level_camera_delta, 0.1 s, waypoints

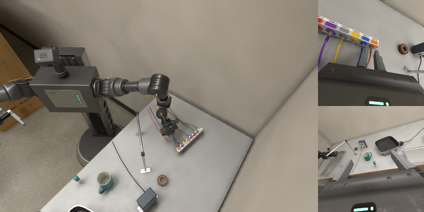R -662 719 415, 77 39 -51, -56 5 -82, 110. L 107 1080 554, 41 61 -68, -71 -25 -66, 18. Base. Camera 1144, 0 78 62, 100 0 0

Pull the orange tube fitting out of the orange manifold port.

R499501499 L499512493501500497500 B500500500
